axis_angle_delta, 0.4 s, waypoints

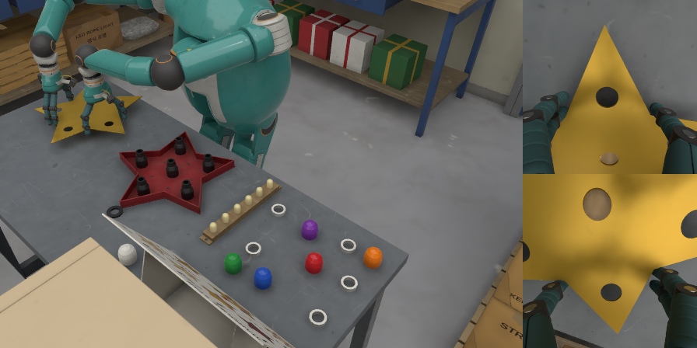R 460 -318 38, 0 0 -100, 84 55 0, 115, tips 0 -67 145, 12 65 147, -12 65 147. L 403 -154 38, -1 2 -100, 100 -4 -1, 115, tips 0 66 146, 12 -65 147, -12 -66 146. Base. Camera 1034 1074 948, -57 -49 -66, -66 75 1

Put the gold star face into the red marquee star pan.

right position: -0.4 1.2 0.0; rotation: 0.87 0.28 -0.42 0.3; gripper: 10.3; thumb: 0.0 0.2 0.0; index: 0.0 0.0 0.0; middle: 0.0 0.0 0.0
left position: 0.4 -1.2 0.1; rotation: -0.99 -0.06 -0.13 0.6; gripper: 11.4; thumb: 0.0 0.0 0.0; index: 0.0 0.0 0.0; middle: 0.0 0.2 0.1
base: 0.0 0.0 0.0
